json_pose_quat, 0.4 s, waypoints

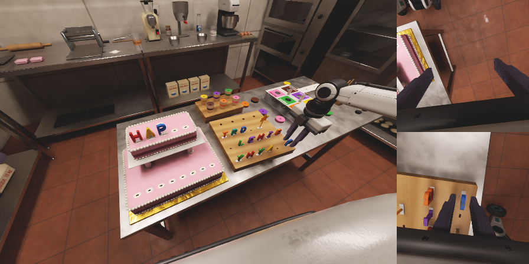R 408 -525 71, 0 0 -100, -100 -6 0, 30. L 392 411 320, 0 1 -100, 0 100 1, 128. Base. Head -15 48. Camera 146 -20 559, 65 -17 -74, -26 -97 0
{"right": {"position": [0.408, -0.525, 0.071], "rotation": [0.001, 0.728, -0.686, -0.001], "gripper": 0.030}, "left": {"position": [0.392, 0.411, 0.320], "rotation": [0.001, 0.000, -1.000, -0.003], "gripper": 0.128}, "base": [0.000, 0.000, 0.000], "head": [-0.261, 0.837]}

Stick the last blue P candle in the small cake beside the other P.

{"right": {"position": [0.408, -0.525, 0.072], "rotation": [0.000, 0.728, -0.685, -0.001], "gripper": 0.007}, "head": [-0.263, 0.837]}
